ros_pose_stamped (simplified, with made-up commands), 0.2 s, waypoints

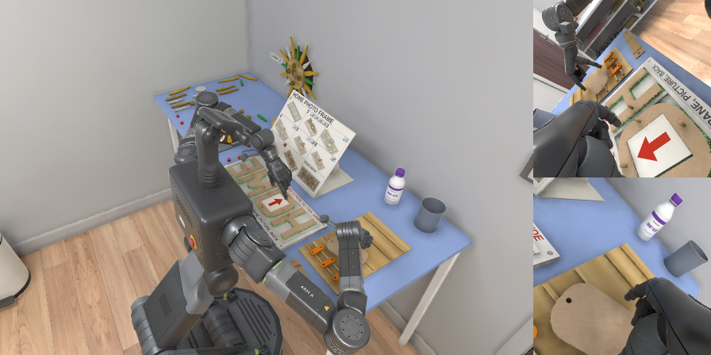R 417 -256 37, 0 0 -100, 95 33 -1, 68, tips 15 -9 124, 15 103 125, 6 43 74, -10 41 66, -22 39 59. L 329 99 82, 14 -2 -99, -1 100 -2, 56, tips 15 2 124, 15 -95 125, 6 -44 74, -10 -40 66, -21 -39 60. Base. Camera -252 -777 1068, 39 65 -66, 86 -51 0
right_pose: {position: {x: 0.4171, y: -0.2555, z: 0.0371}, orientation: {x: -0.581, y: -0.814, z: 0.002, w: 0.001}}
right_gripper: {position: 0.0675}
right_thumb: {thumb_x: 0.0146, thumb_y: -0.0095, thumb_z: 0.1237}
right_index: {index_x: 0.0148, index_y: 0.1026, index_z: 0.1245}
right_middle: {middle_x: 0.0063, middle_y: 0.0435, middle_z: 0.0740}
right_ring: {ring_x: -0.0096, ring_y: 0.0406, ring_z: 0.0656}
right_little: {little_x: -0.0215, little_y: 0.0388, little_z: 0.0590}
left_pose: {position: {x: 0.3295, y: 0.0985, z: 0.0817}, orientation: {x: -0.007, y: 0.998, z: -0.010, w: 0.068}}
left_gripper: {position: 0.0561}
left_thumb: {thumb_x: 0.0151, thumb_y: 0.0016, thumb_z: 0.1243}
left_index: {index_x: 0.0146, index_y: -0.0952, index_z: 0.1250}
left_middle: {middle_x: 0.0061, middle_y: -0.0437, middle_z: 0.0739}
left_ring: {ring_x: -0.0096, ring_y: -0.0403, ring_z: 0.0658}
left_little: {little_x: -0.0211, little_y: -0.0388, little_z: 0.0598}
base: {forward: 0.0000, left: 0.0000, turn_left: 0.000}

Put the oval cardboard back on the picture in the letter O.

right_pose: {position: {x: 0.4162, y: -0.2553, z: 0.0210}, orientation: {x: -0.579, y: -0.816, z: 0.001, w: 0.002}}
right_gripper: {position: 0.0665}
right_thumb: {thumb_x: 0.0146, thumb_y: -0.0093, thumb_z: 0.1243}
right_index: {index_x: 0.0147, index_y: 0.1028, index_z: 0.1252}
right_middle: {middle_x: 0.0063, middle_y: 0.0436, middle_z: 0.0739}
right_little: {little_x: -0.0214, little_y: 0.0388, little_z: 0.0591}
left_pose: {position: {x: 0.3286, y: 0.0975, z: 0.0821}, orientation: {x: -0.007, y: 0.998, z: -0.011, w: 0.067}}
left_gripper: {position: 0.0560}
left_thumb: {thumb_x: 0.0152, thumb_y: 0.0019, thumb_z: 0.1243}
left_index: {index_x: 0.0146, index_y: -0.0956, index_z: 0.1250}
left_middle: {middle_x: 0.0061, middle_y: -0.0437, middle_z: 0.0740}
left_ring: {ring_x: -0.0097, ring_y: -0.0403, ring_z: 0.0656}
left_little: {little_x: -0.0209, little_y: -0.0387, little_z: 0.0599}
